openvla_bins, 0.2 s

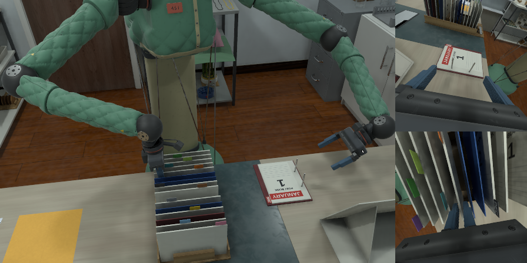R -126 150 1217, 12 77 62, 13 61 -78, 11. L 483 89 1295, -82 51 27, -12 -61 78, 110. Base. Camera 1012, -3 -79 -62

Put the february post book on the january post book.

128 128 128 128 128 128 1 128 128 128 128 128 128 255 128 128 128
